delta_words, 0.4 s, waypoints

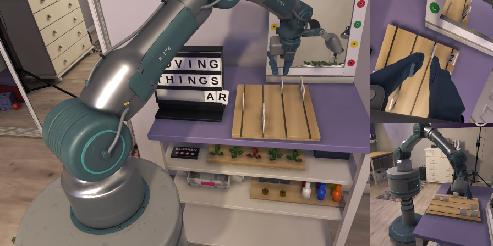R 303 527 998, 4 94 35, 99 1 -13, 18. Camera 638, -6 58 81, 99 11 0

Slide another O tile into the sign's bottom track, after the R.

R right 10 down 32 away 9 cw 3
